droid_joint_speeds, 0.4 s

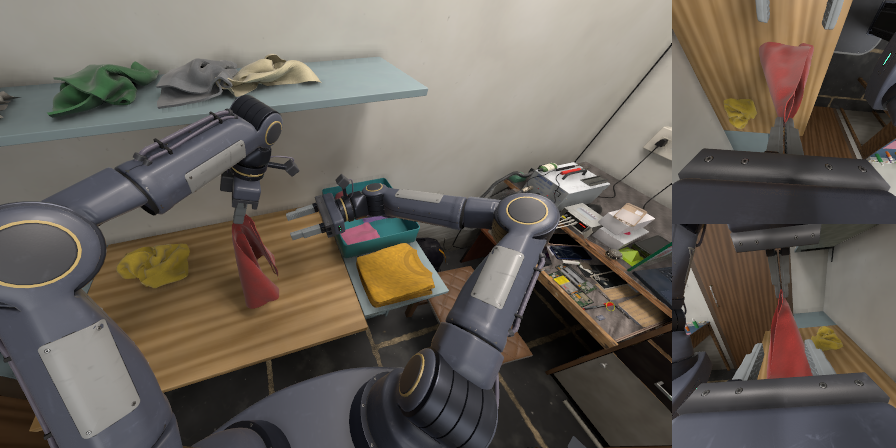R joints 45 54 60 98 24 50 75, 483 -36 1115, -1 99 -13, 100 1 0, 59. L joints -19 41 29 66 -49 108 -45, 485 80 1177, -1 39 -92, -100 -1 0, 2. Torso joints 559. Base. Camera 50 -23 1572, 65 -19 -73, -28 -96 0

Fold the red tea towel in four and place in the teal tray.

[-0.02, 0.12, 0.03, 0.04, 0.05, -0.11, -0.09, 0.47, -0.15, 0.07, -0.17, -0.01, -0.09, 0.08, 0.01, 0.98, 0.001, 0.000, 0.000, 0.000]
